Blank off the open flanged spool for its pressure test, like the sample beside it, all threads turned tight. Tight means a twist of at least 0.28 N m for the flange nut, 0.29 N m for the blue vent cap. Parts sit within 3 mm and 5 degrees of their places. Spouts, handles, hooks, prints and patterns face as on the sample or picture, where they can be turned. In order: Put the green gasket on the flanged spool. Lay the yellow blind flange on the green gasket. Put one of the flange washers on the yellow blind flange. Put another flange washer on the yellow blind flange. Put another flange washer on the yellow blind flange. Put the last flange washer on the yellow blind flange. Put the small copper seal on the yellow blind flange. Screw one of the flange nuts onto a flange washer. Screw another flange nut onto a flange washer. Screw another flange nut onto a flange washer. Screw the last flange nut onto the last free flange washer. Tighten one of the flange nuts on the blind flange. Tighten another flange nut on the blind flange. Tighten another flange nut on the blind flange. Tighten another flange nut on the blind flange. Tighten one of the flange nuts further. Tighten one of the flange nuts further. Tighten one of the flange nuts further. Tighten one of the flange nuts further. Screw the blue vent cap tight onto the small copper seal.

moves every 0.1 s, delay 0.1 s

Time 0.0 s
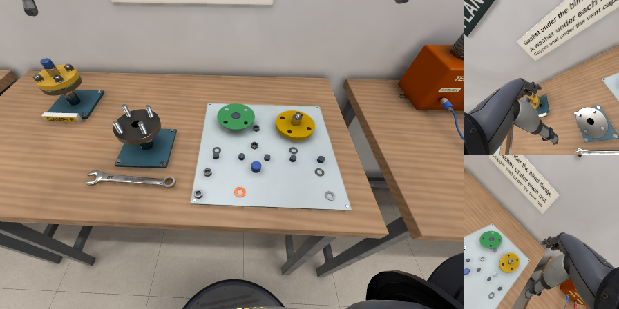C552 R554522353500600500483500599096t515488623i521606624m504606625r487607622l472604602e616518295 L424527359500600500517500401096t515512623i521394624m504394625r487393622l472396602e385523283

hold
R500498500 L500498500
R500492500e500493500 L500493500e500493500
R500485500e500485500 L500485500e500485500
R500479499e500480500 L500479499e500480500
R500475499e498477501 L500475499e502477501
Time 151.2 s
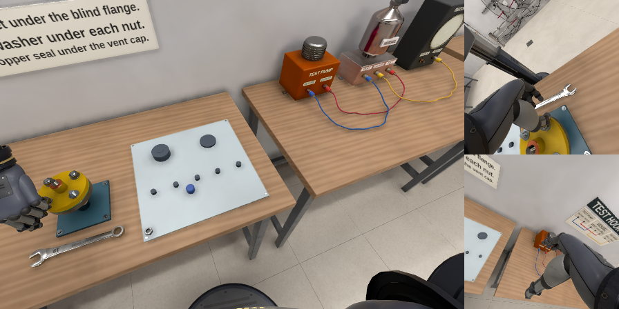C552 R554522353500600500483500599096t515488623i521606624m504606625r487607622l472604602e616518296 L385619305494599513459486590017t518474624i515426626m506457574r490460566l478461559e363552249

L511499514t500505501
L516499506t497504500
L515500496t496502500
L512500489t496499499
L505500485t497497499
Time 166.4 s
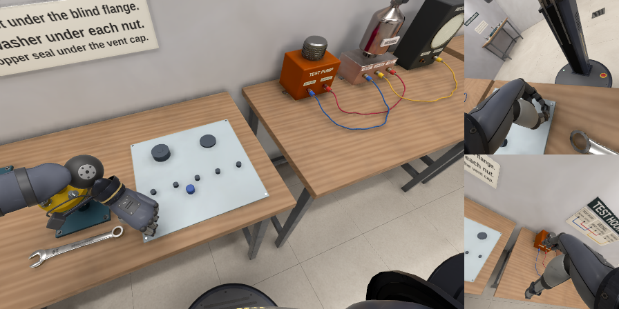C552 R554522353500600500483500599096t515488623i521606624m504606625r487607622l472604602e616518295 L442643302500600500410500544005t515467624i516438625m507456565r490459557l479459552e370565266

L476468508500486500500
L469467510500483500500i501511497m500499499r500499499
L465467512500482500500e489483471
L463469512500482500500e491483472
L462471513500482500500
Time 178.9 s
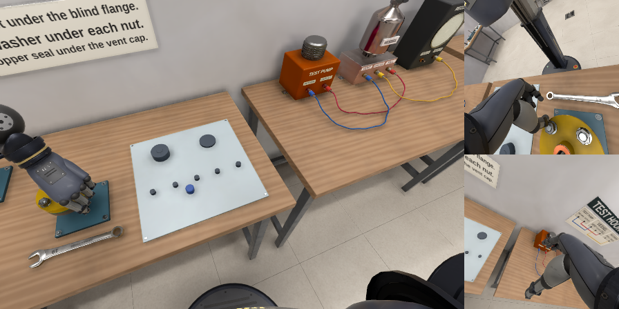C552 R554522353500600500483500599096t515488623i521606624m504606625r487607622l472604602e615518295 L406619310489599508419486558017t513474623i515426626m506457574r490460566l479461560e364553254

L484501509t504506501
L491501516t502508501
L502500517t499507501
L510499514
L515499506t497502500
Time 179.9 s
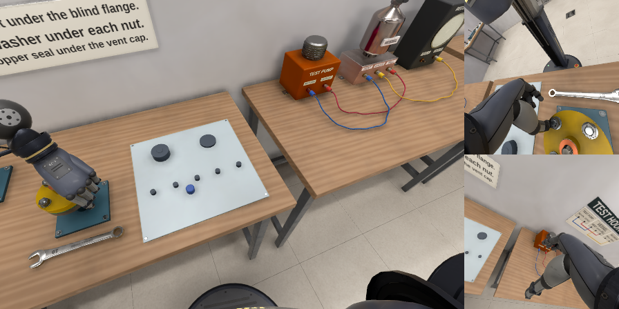C553 R554522353500600500483500599096t515488623i521606624m504606625r487607622l472604602e616518295 L409619312489599508419486557027t509483625i515426626m506457574r490460566l479461560e365553257

L483500491t508496500
L480501499t510501500
L483502509t507506501e501497504
L490501516t503509501
L501500517t500507501
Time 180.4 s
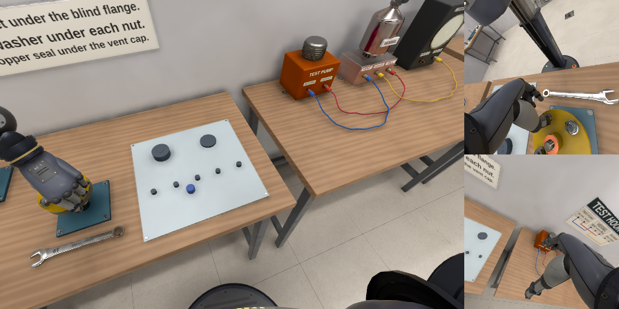C552 R554522353500600500483500599096t515488623i521606624m504606625r487607622l472604602e616519296 L402619312489599508419486557020t519476624i515426626m506457574r490460566l479461560e364553254

L510500514t497504500
L515499506t496502500
L516499497t496498500
L512500489t498497500
L507500484t499495500
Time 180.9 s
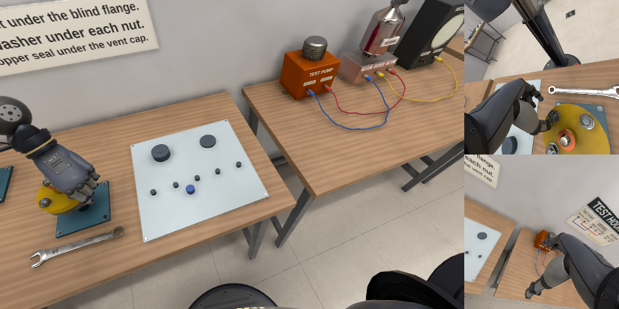C552 R554522353500600500483500599096t515488623i521606624m504606625r487607622l472604602e616518295 L408619315488599508419486557029t514486625i515426626m506457574r490460566l479461560e366554259

L498500483t502493500
L490500485t505493500
L483501491t508497500
L480501499t508502501
L483501509t506506501
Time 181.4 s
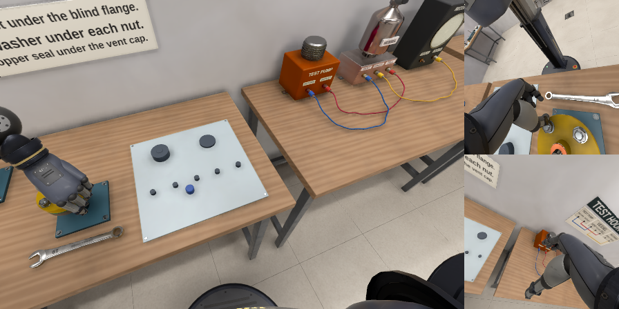C552 R554522353500600500483500599096t515488623i521606624m504606625r487607622l472604602e615518295 L405619310489599508419486557016t515472623i515426626m506457574r490460566l479461560e363554253

L491501516t502508501
L502500517t500507500
L509499514t498505500e505498516
L508499507t496502500e503498509
Le501499503
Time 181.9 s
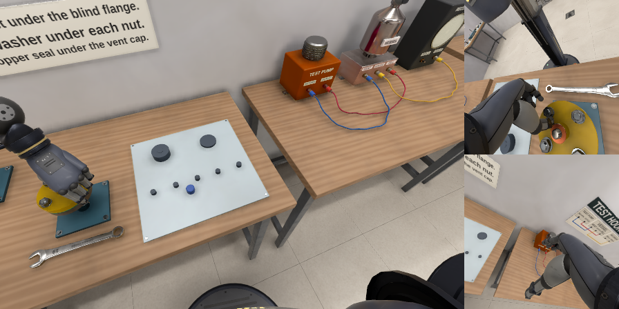C552 R554522353500600500483500599096t515488623i521606624m504606625r487607622l472604602e616518295 L404619316488599508419486557026t519483624i515426626m506457574r490460566l479461560e365553258

L500500499t497498500
Lt499497500
L501500500
L507500499
L513500496t500498500
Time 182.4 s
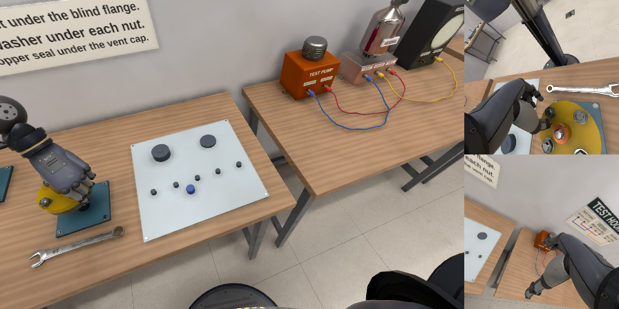C552 R554522353500600500483500599096t515488623i521606624m504606625r487607622l472604602e616518295 L405619317489599508419486557025t515481625i515426626m506457574r490460566l479461560e366553259

L512500490
L507500484t501496500
L498500482t503496500
L489500485t504498500
L483501493t506500500
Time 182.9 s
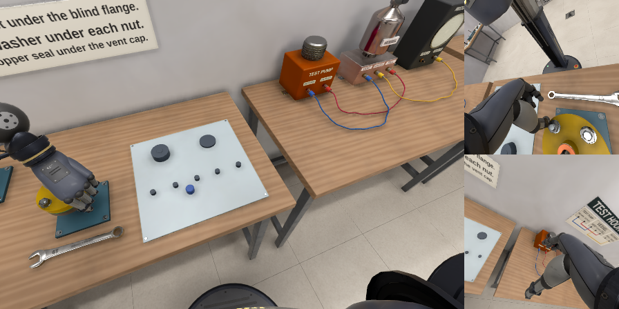C552 R554522353500600500483500599096t515488623i521606624m504606625r487607622l472604602e615518295 L408619310489599508419486557019t511476624i515426626m506457574r490460566l479461560e364553255

L481501501t505504500
L485501510t503506501
L492500516t500507501
L502500516t498503501
L509499514t496502500
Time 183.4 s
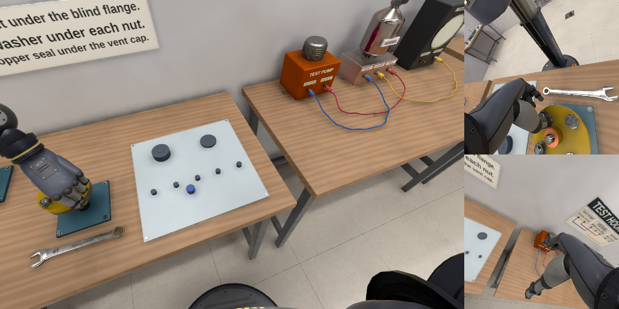C552 R554522353500600500483500599096t515488623i521606624m504606625r487607622l472604602e616518295 L402619314489599508419486557023t519480624i515426626m506457574r490460566l479461560e365554254

L508499507t497500500
L504500502t497498499
hold
Lt500499500
hold
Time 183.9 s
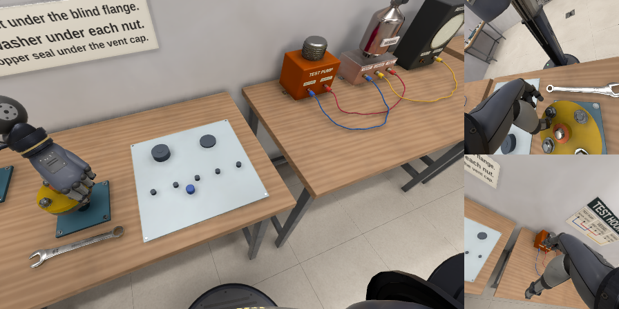C552 R554522353500600500483500599096t515488623i521606624m504606625r487607622l472604602e616518295 L404619317489599508419486557024t515481624i515426626m506457574r490460566l479461560e366554259

hold
hold
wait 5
L507499498e500496501
L514499495
L513500489
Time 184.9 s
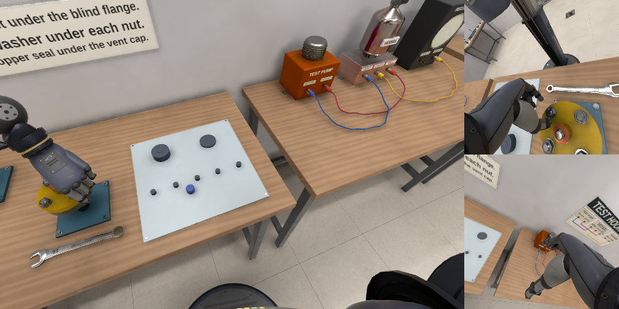C552 R554522353500600500483500599096t515488623i521606624m504606625r487607622l472604602e616518295 L405619316488599508419486557025t515481625i515426626m506457574r490460566l479461560e366553259

L507500484t501495500
L498500483
L489500484t507493500
L483501491t510495500
L481500497t517496501
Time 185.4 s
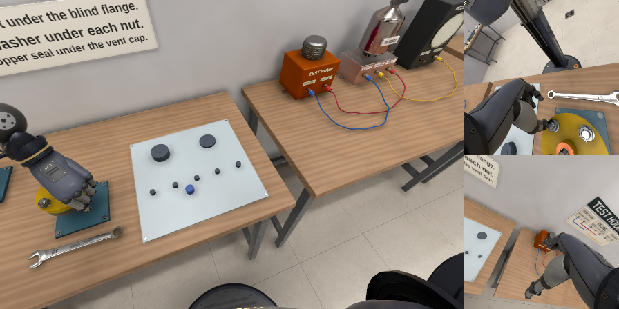C553 R554522353500600500483500599096t515488623i521606624m504606625r487607622l472604602e615518295 L407619310489599509420486558024t502480623i515426626m506457574r490460566l479461560e364553253

L482501504t520499501
R496498497 L485501509t521505502
R495498498 L492502510t522511503
L498502510t522517504
L498503506t523522504
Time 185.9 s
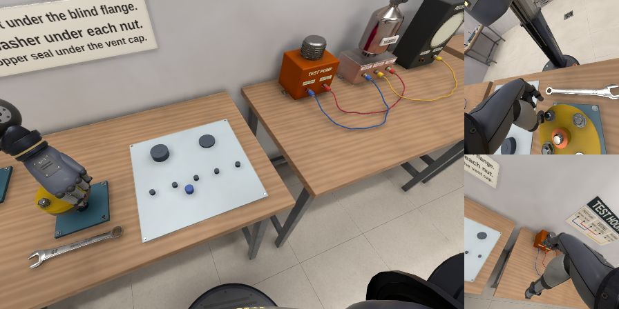C552 R553522353500600500483500599096t515488623i521606624m504606625r487607622l472604602e615518295 L404618315489599508420486558006t508463620i515426626m506457574r490460566l479461560e364553257

R498500500 L495503503t521524504
Lt518524503
Lt516518501
Lt503506500
L499500499t496501500
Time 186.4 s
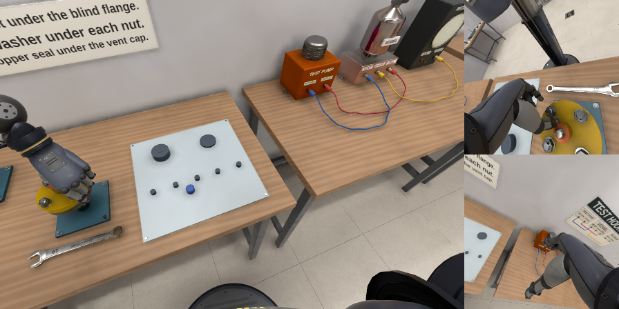C552 R554522353500600500483500599096t515488623i521606624m504606625r487607622l472604602e616518295 L404619317489599508419486557030t530487625i515426626m506457574r490460566l479461560e366554259

L500500500t494500500
L499500501t492498500
L499498503t491494500
L499494503t492493500
L499488501
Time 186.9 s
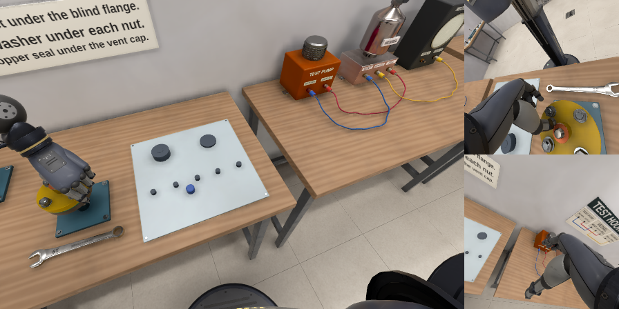C552 R554522353500600500483500599096t515488623i521606624m504606625r487607622l472604602e616518295 L404619317489599508419486557029t521485625i515426626m506457574r490460566l479461560e366553259

L500485500t497497500e499491499
L501490500e500493500
L500497500
hold
hold
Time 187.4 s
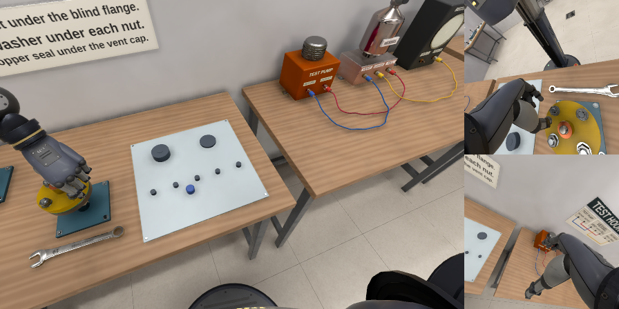C552 R554522353500600500483500599096t515488623i521606624m504606625r487607622l472604602e616519295 L404614318489599508419486557023t515480625i515426626m506457574r490460566l479461560e366552259

hold
Lt500504501i500495501
Lt500514501i500484501
Lt500525500i500474499
Lt500527498i500475497
Lt500519497
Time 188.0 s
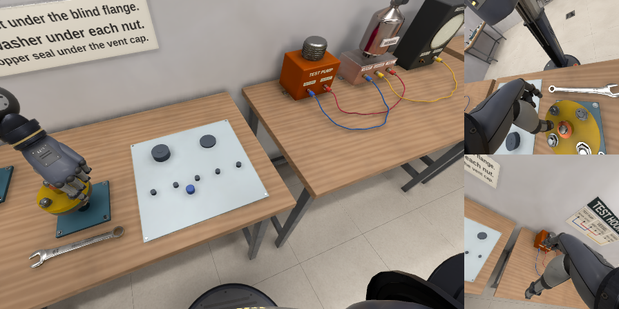C552 R554522353500600500483500599096t515488623i521606624m504606625r487607622l472604602e616519295 L404614318488599508419486557045t515493626i515410627m506457574r490460566l479461560e366552259

hold
hold
hold
L497497505500496499500t500495501i500504501
L494495510499492498500t500489501i500511501
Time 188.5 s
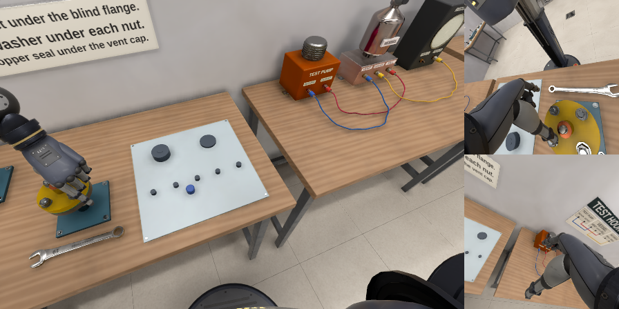C552 R554522353500600500483500599096t515488623i521606624m504606625r487607622l472604602e616519295 L404614318489599508419486557071t515512623i515395624m506457574r490460566l479461560e366552259

L492498512498488498500t500486501i500513501
L492501512498486498500t500488498i500513495
L492503512499485497500t500490492i500513487
L492504512500484497500t501488484i501512483
L491504511499484497500t500490485i501510488
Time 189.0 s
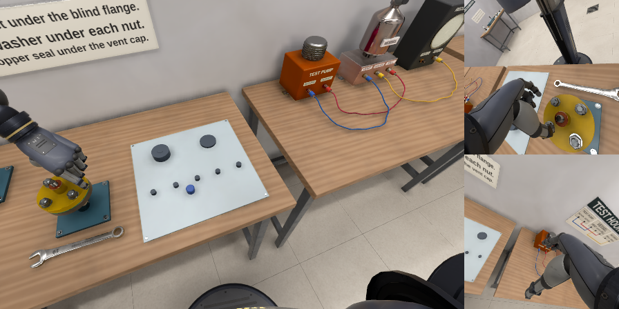C552 R554522353500600500483500599096t515488623i521606624m504606625r487607622l472604602e616519295 L400614324492600503408491538043t515494622i515415620m506457574r490460566l479461560e366552260

L492505511499485497500t501489490i502510495
L493506511500485497500t501489496i501510499
L493507510500485497500t501490498i501506499
L493509509500485497500t500497499i500504500
L495510507500486497500i500502500
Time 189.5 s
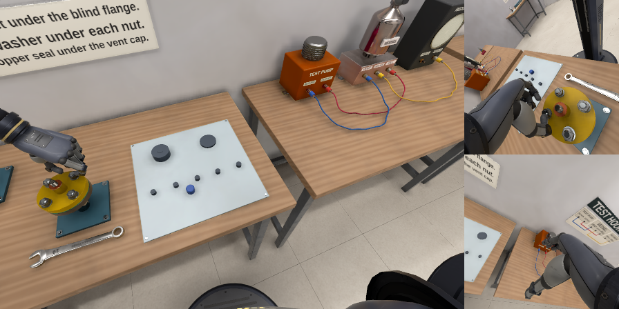C552 R554522353500600500483500599096t515488623i521606624m504606625r487607622l472604602e616519295 L396617330497600500400497509018t517477607i517431608m506457574r490460566l479461560e366555259

L497506504501491498500
Lt500498500
Lt500499500i500503499
Lt501493498i502508497m500500498r500500498l500499498
Lt500498499i500502499m500500501r499500500l500500499
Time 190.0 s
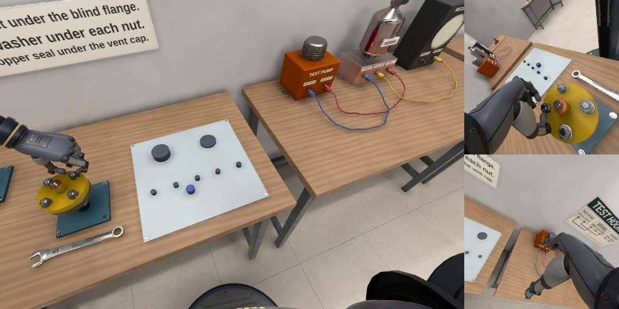C552 R554522353500600500483500599096t515488623i521606624m504606625r487607622l472604602e616519295 L395620332500600500400500495015t517475606i517433608m506457574r490460566l479461560e366556258

Lt501499501i500497501l500500501
Lt500501501r500500501l500500501
hold
hold
hold
hold
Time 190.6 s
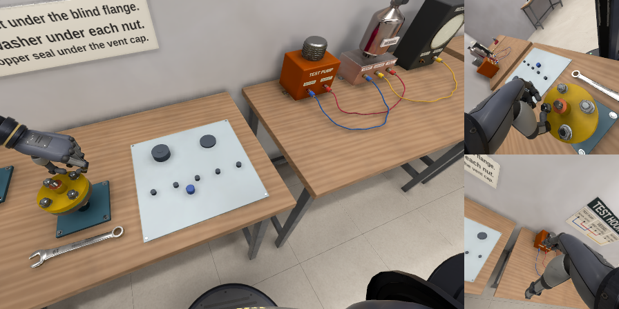C552 R554522353500600500483500599096t515488623i521606624m504606625r487607622l472604602e616519295 L395620332500600500400500495013t517473606i518433608m506457575r490460566l478461559e366556258

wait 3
L500504500
L500508500e501499503
L500507500
L500504500
hold
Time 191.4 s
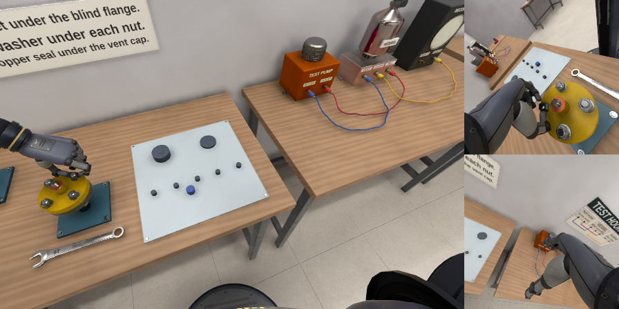C552 R554523353500600500483500599096t515488623i521606624m504606625r487607622l472604602e616519295 L395623332500600500400500495013t517473606i518433608m506457575r490460566l478461559e366557258

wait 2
Lt500495500i500505500
hold
Li500505500
Lt500502500i500505500
Lt500503500i500505500
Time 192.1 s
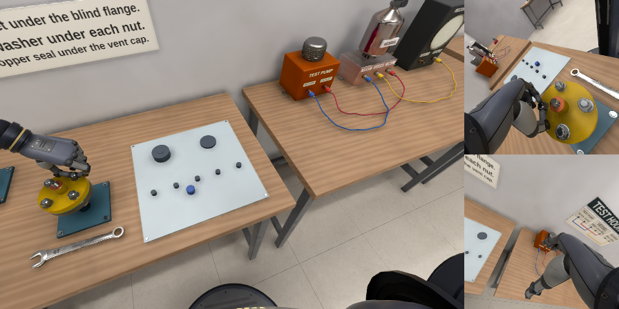C552 R554523353500600500483500599096t515488623i521606624m504606625r487607622l472604602e616519295 L395623332500600500400500495008t517470607i518437608m506457575r490460566l478461559e366557258

Lt501499499i501503498
Lt501489496i502510494m500500497r500500498l501500498
Lt502481491i503516489r500500497
Lt502480489i504518488m500500497l501500497
Lt502479489i503520488m500500497r500500497
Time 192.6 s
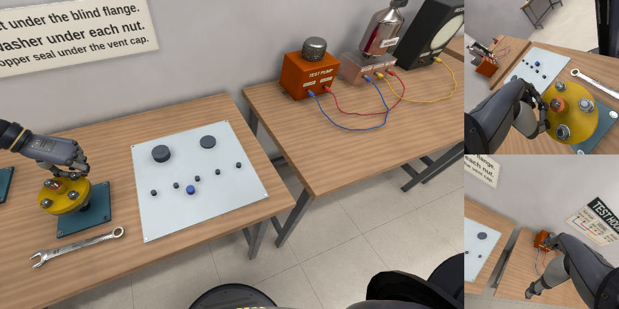C552 R554523353500600500483500599096t515488623i521606624m504606625r487607622l472604602e616519295 L395623332500600500400500495006t518470606i519440608m506457572r490460564l479461558e366557258

L500500499500502500500i502520487m500500497r500500497l501500498
L501501500500505500500t503479488m500500497r500500497l501500498
L501501500499509500500i504521486m500500497r500500497l500500498
L501501499500515500500
R500500500 L501501499500516500500m501500497r500499497l500500498
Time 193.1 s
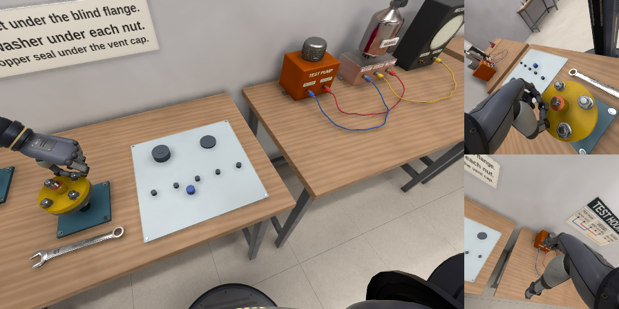C552 R554523353500600500483500599096t515488623i521606624m504606625r487607622l472604602e616519295 L395623332500600500400500503006t518469607i519439608m506457568r490460560l479461555e367557261

L501501499500512500500
L501501499500509500500m500500497l500499498
L501501499500509500500
L501501499500509500500m500499498r499499499
L501501499500508500500
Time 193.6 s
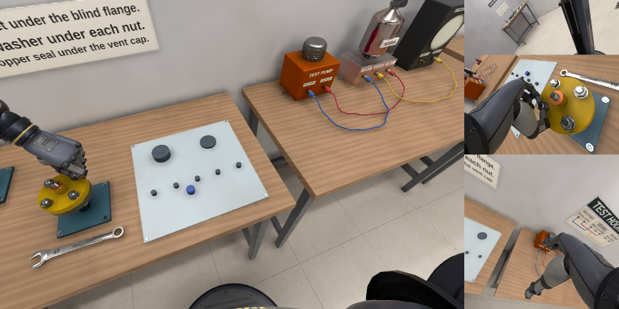C552 R554523353500600500483500599096t515488623i521606624m504606625r487607622l472604602e616519295 L395623332500600500403500525006t518469607i518439608m506457564r490459557l479460552e369558266

L501501499500508500500m500498499r500499499l500499499
L501501499500509500500
L501501499500509500500
L500501499500508500500r499498499
L500501499500508500500
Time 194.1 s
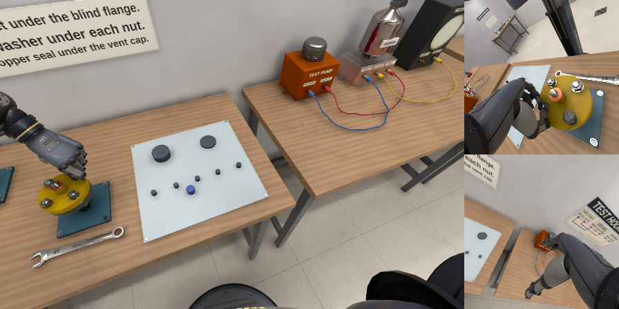C552 R554523353500600500483500599096t515488623i521606624m504606625r487607622l472604602e616519295 L395623332500600500408500539007t519469607i518439608m506455562r490458556l478459551e371558269

L500501499500509500500e504497509
L500501499499509500500
L500501499500508500500
L500501499500508500500
L500501499500509500500
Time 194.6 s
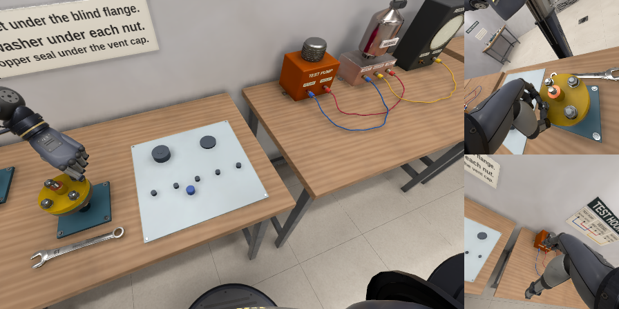C552 R554523353500600500483500599096t515488623i521606624m504606625r487607622l472604602e616519295 L395623332500600500415500552007t519469607i518439608m506455562r489457556l478459551e373558272

L500501499500509500500
L500501499500509500500
L500501499500509500500
L500501498500509500500
L499501498500507501500t499479487
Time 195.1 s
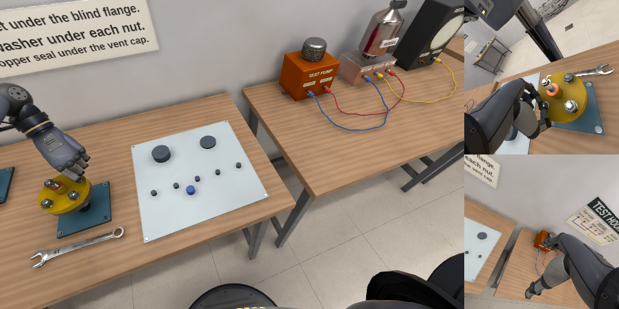C552 R554523353500600500483500599096t515488623i521606624m504606625r487607622l472604602e616519295 L395623332500600500424500565007t520469607i518439609m506455562r489457556l478459551e374558275

hold
hold
hold
hold
hold
